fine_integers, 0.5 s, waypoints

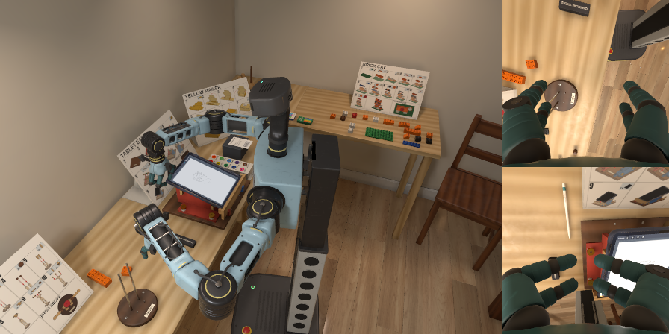R 521 -100 201, -3 -9 -100, -25 -96 10, 19, tips 19 -17 109, 19 18 109, -19 18 109, -19 -18 109. L 396 274 229, -1 -18 -98, -100 7 0, 107, tips 19 61 131, 19 -61 131, -19 -61 131, -19 62 131. Base. Camera 33 969 1212, 9 -77 -64, -99 -13 1
52137,-10018,20099,30221,-3887,-213,1905,1879,-1733,10933,1857,1793,10922,-1857,1764,10934,-1857,-1757,10932,39565,27384,22945,20505,-21941,1856,10667,1856,6149,13081,1857,-6138,13075,-1857,-6122,13081,-1857,6176,13099,0,0,0

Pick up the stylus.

51797,-10791,20215,30296,-3908,-171,1899,1880,-1679,10878,1857,1771,10953,-1857,1735,10961,-1857,-1813,10950,39192,26618,23297,20559,-22004,1811,10728,1828,6150,13056,1857,-6139,13072,-1857,-6116,13086,-1857,6196,13101,768,1480,336
